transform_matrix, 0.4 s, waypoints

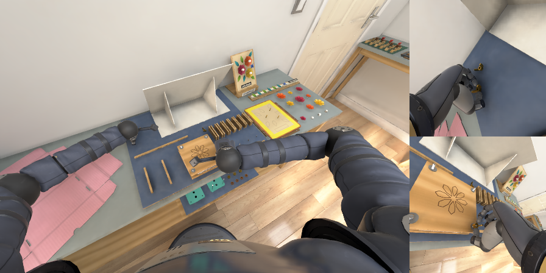R 427 -123 63, 5 -14 -99, 100 -7 6, 7, tips 18 30 107, 20 59 109, 7 45 63, -10 42 56, -22 42 51. L 614 292 8, -2 26 -97, -96 -26 -5, 8, tips 17 -30 107, 18 -61 108, 6 -44 74, -10 -40 66, -22 -39 59. Base. Head -8 53. Camera 124 -10 631, 59 -8 -80, -13 -99 0
right matrix: 0.074 0.996 0.047 0.427 0.988 -0.067 -0.142 -0.123 -0.138 0.057 -0.989 0.063; gripper: 0.007; thumb: 0.018 0.030 0.107; index: 0.020 0.059 0.109; middle: 0.007 0.045 0.063; ring: -0.010 0.042 0.056; little: -0.022 0.042 0.051
left matrix: 0.264 -0.964 -0.022 0.614 -0.930 -0.260 0.261 0.292 -0.257 -0.048 -0.965 0.008; gripper: 0.008; thumb: 0.017 -0.030 0.107; index: 0.018 -0.061 0.108; middle: 0.006 -0.044 0.074; ring: -0.010 -0.040 0.066; little: -0.022 -0.039 0.059
base: 0.000 0.000 0.000
head: -0.134 0.931

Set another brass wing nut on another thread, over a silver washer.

right matrix: 0.013 0.999 0.047 0.432 0.990 -0.006 -0.138 -0.124 -0.138 0.048 -0.989 0.108; gripper: 0.017; thumb: 0.017 0.025 0.107; index: 0.017 0.069 0.108; middle: 0.007 0.044 0.072; ring: -0.010 0.040 0.062; little: -0.021 0.040 0.058
left matrix: 0.264 -0.964 -0.022 0.613 -0.930 -0.260 0.260 0.292 -0.257 -0.049 -0.965 0.005; gripper: 0.000; thumb: 0.018 -0.034 0.107; index: 0.019 -0.054 0.108
head: -0.131 0.931
